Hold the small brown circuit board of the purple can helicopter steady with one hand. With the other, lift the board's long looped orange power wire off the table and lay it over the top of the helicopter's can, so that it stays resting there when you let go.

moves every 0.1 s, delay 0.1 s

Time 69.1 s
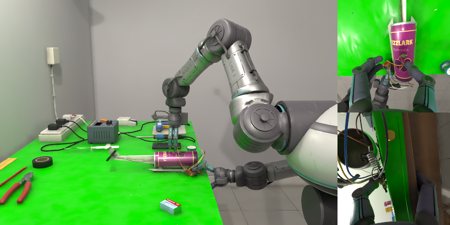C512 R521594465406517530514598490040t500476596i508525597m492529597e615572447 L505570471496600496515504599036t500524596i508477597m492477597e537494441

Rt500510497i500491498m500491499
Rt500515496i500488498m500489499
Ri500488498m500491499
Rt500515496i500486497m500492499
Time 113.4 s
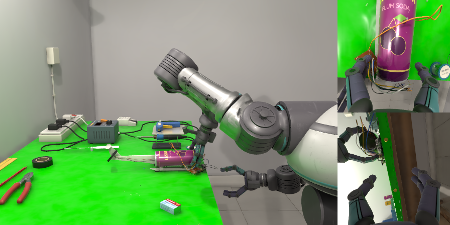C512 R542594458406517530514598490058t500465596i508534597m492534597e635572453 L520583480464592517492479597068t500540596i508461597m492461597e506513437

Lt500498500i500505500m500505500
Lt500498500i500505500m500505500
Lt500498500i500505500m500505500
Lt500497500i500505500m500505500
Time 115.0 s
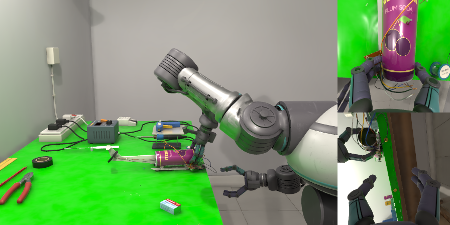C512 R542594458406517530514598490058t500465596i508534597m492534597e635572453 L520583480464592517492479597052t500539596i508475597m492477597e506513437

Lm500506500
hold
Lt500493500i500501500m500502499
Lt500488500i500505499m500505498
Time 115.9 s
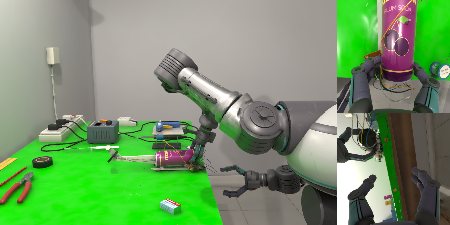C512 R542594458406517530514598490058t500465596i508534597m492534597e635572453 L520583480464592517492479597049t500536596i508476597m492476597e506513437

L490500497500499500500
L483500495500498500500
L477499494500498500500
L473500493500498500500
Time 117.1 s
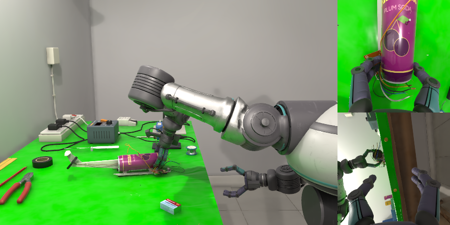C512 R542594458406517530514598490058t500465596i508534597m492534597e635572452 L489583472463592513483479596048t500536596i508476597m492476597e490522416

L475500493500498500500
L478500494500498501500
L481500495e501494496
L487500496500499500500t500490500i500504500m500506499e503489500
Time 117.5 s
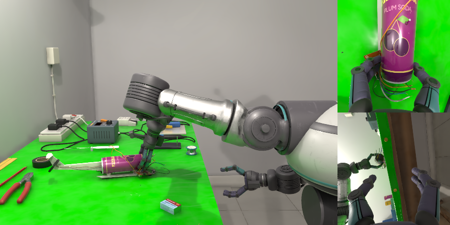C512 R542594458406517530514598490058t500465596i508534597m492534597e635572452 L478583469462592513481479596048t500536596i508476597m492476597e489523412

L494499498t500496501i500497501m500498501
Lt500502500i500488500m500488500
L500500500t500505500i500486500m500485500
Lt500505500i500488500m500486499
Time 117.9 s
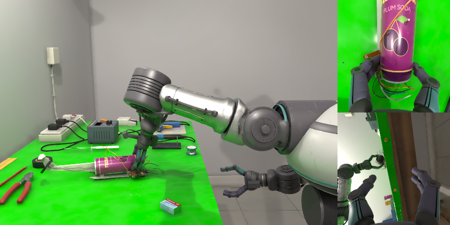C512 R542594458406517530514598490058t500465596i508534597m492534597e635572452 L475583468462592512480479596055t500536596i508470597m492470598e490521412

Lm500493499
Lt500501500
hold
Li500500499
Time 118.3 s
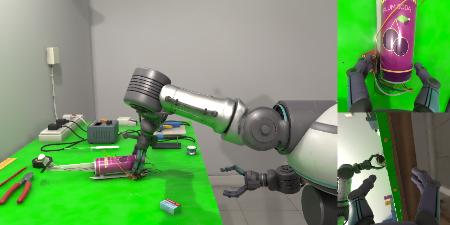C512 R542594458406517530514598490058t500465596i508534597m492534597e635572452 L475583468462592512480479596068t500540596i508460597m492460597e490521412

hold
L502496499t500503500i500497500m500497500e503493501
L504490498i500497500e508481503
L506484497e515467506
L508478495e524457508
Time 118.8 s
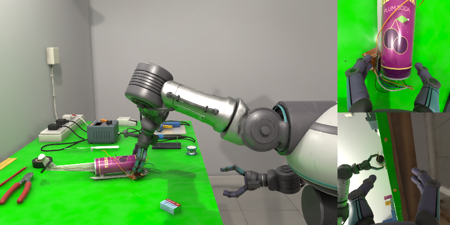C512 R542594458406517530514598490058t500465596i508534597m492534597e635572452 L476580468462592512480479596073t500542596i508458597m492458597e493513413

L511474493e533453508
L512470492e539455507
L512469492e544460506
L512469492e546466505
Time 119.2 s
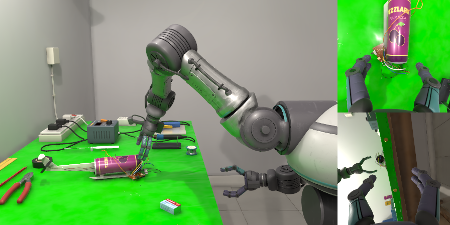C512 R542594458406517530514598490058t500465596i508534597m492534597e635572452 L481568465462592512480479596074t500543596i508458597m492458597e510494416

L509476494e536478503
L504488497e517491502
hold
hold
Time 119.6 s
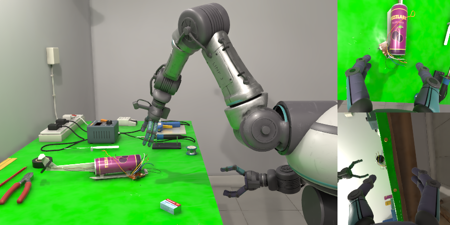C512 R542594458406517530514598490058t500465596i508534597m492534597e635572452 L484560462462592512480479596074t500543596i508458597m492458597e520488417

hold
L490507506496500495500t500499500i500501500m500501500
L480515512492500489500e460529507
R499500500 L476519513490500487500e447544502
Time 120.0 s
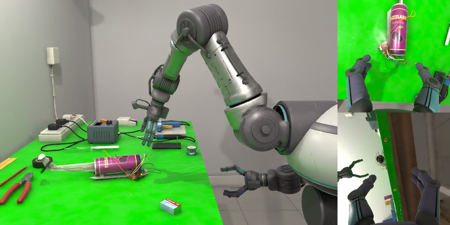C512 R542594458406517530514598490058t500465596i508534597m492534597e635572452 L481562464467594508479484597073t500542596i508458597m492458597e511494419

L478519511491500488500e446557497
L483520507494499492500e460554498
L487522502496499496500t500499500i500501500m500501500e476542500
L492523500498499498500t500496501i500503501m500504501e488526501
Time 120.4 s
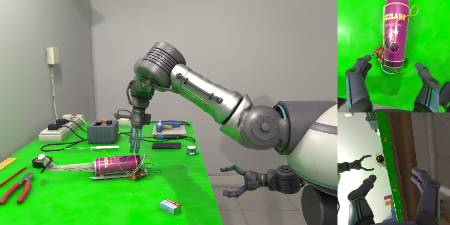C512 R542594458406517530514598490058t500465596i508534597m492534597e635572452 L473571468482598497477499597072t500542596i508459597m492459597e494516418

L495522499t500499500i500501500m500501500
L497518499
L498514499
L500508500
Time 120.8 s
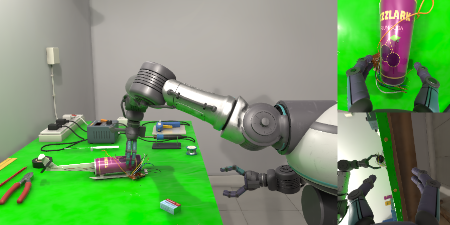C512 R542594458406517530514598490058t500465596i508534597m492534597e635572452 L470580468483599496476500597069t500540596i508460597m492460597e492520419

hold
hold
Lt500499500i500501500m500501500
Lt500496500i500504500m500505500
hold
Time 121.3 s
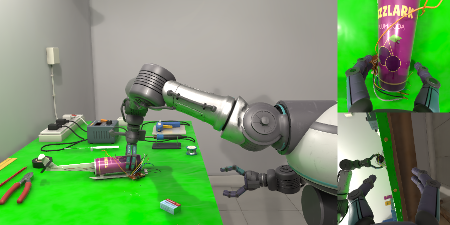C512 R542594458406517530514598490058t500465596i508534597m492534597e635572452 L471582468483599496477500597067t500540596i508461597m492461597e492520420

Lt500496500i500504500m500505500
Li500505500m500505500
Lt500498500m500505500
Lt500498500i500505500m500505500
Lt500497500i500505500m500505500
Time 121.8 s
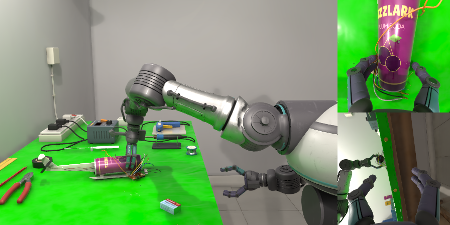C512 R542594458406517530514598490058t500465596i508534597m492534597e635572452 L471582468483599496477500597057t500536596i508467597m492468597e492520420

Lt500497500i500505500m500505500
Lt500496500i500505500m500505500
Lt500498500i500505500m500505500
Lt500499500i500501500m500501500
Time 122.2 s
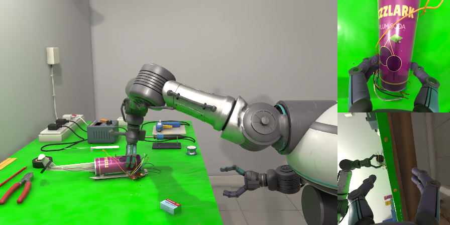C512 R542594458406517530514598490058t500465596i508534597m492534597e635572452 L471582468483599496477500597051t500534596i508472597m492472597e492520420

Lt500494500i500503500m500503500
Lt500491500i500505500m500505500
hold
Lt500491500i500507499m500507499
L499500500
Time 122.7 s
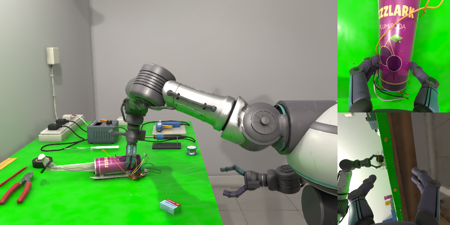C512 R542594458406517530514598490058t500465596i508534597m492534597e635572452 L471582468483599496477500597049t500532596i508472597m492472597e492520420

L499500503500499500500
L499500506500497500500
L498499507500497500500
L498500506500497500500t500494500i500504500m500505500
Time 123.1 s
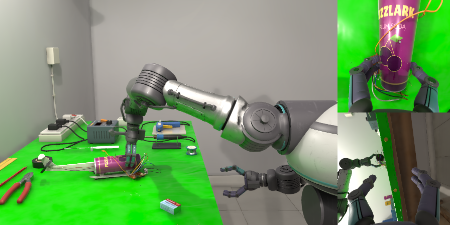C512 R542594458406517530514598490058t500465596i508534597m492534597e635572452 L470582470484599495473500596048t500532596i508473597m492473597e493520422

L499500504t500498500i500501500m500502500
Lt500501500i500499500m500499500
hold
Lt500501500i500499500m500499500
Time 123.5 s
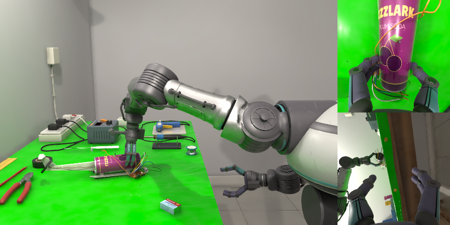C512 R542594458406517530514598490058t500465596i508534597m492534597e635572452 L470582471484599495472500596051t500534596i508471597m492472597e494521424

Lt500501500i500499500m500499500
Lt500503500i500497500m500497500
Lt500506500i500492500m500492500
Lt500507500i500491500m500490500
Lt500504500
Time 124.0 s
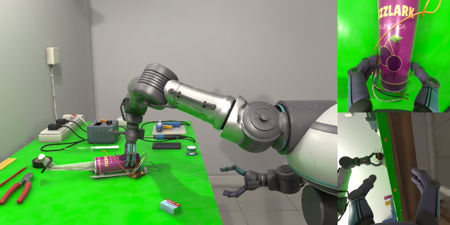C512 R542594458406517530514598490058t500465596i508534597m492534597e635572452 L470582471484599495472500596063t500539596i508465597m492465597e494521424

Lt500501500i500496500
hold
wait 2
L501498500t500501500i500499500m500499500
L502492500t500502500i500498500m500498500
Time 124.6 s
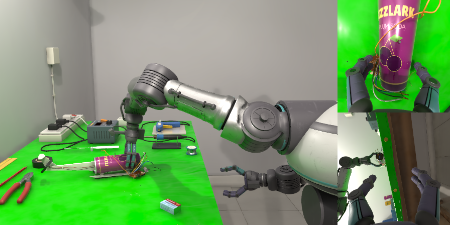C512 R542594458406517530514598490058t500465596i508534597m492534597e635572452 L470582471484599495472500596068t500540596i508461597m492461597e494520424

L503484500
L504476500
L506471499
L511470494
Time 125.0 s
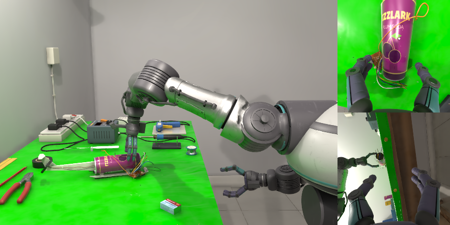C512 R542594458406517530514598490058t500465596i508534597m492534597e635572452 L471573471483598495472500596071t500542596i508459597m492459597e495516422

L515471489e500488481
L517473486e504483481
L518477485e523460491
L512484489e528459499
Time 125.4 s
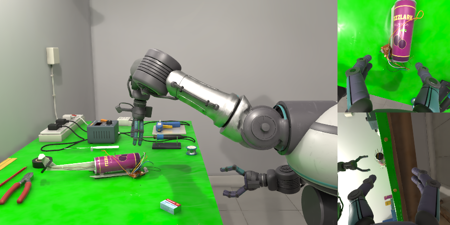C512 R542594458406517530514598490058t500465596i508534597m492534597e635572452 L478561466484599495472500596072t500542596i508459597m492459597e499505415

L504492495e515481501
hold
hold
hold
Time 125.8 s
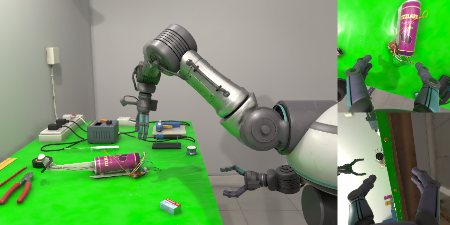C512 R542594458406517530514598490058t500465596i508534597m492534597e635572452 L480558464483598495472500596072t500542596i508459597m492459597e503500416

hold
hold
hold
hold
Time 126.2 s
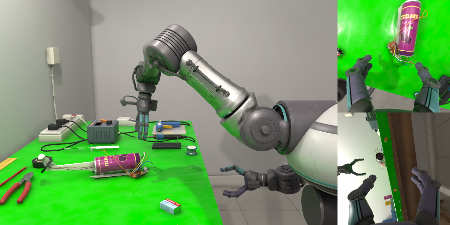C512 R542594458406517530514598490058t500465596i508534597m492534597e635572452 L480558464483598495472500596072t500542596i508459597m492459597e503500416

hold
hold
hold
hold
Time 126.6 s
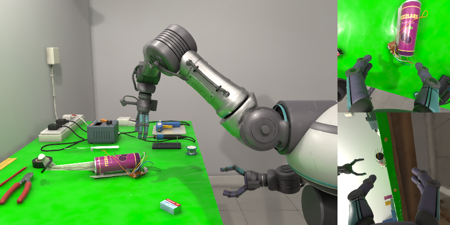C512 R542594458406517530514598490058t500465596i508534597m492534597e635572452 L480558464483598495472500596072t500542596i508459597m492459597e503500416

done
